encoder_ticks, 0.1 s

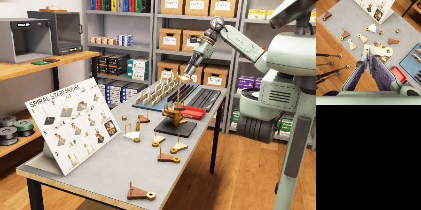R joints 97 102 -58 89 -52 101 -44, 591 -290 319, 31 39 -87, 79 -61 0, 3. Torso joints 607. Base. Camera 130 910 604, 44 -83 -34, -88 -48 4
3155,3211,1383,3064,1453,3195,1543,3,607,0,0,2048

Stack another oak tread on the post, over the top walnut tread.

3155,3209,1383,3065,1452,3193,1542,0,607,0,0,2048
